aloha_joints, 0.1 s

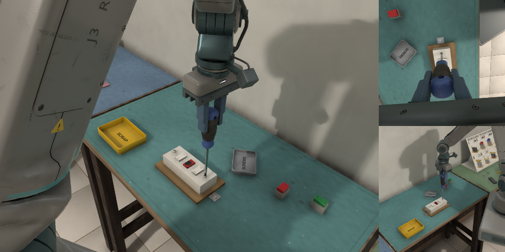R joints 48 24 43 120 -24 44 -49, 474 -90 217, 2 0 -100, -86 52 -2, 31. Torso joints 601. Base. Camera -13 -214 589, 75 26 -61, 34 -94 2
[0.842, 0.427, 0.750, 2.087, -0.424, 0.761, -0.856, 0.28, 0.601, 0.000, 0.000, 0.000]

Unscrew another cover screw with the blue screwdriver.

[0.938, 0.493, 0.882, 2.073, -0.538, 0.804, -1.308, 0.20, 0.600, 0.000, 0.000, 0.000]
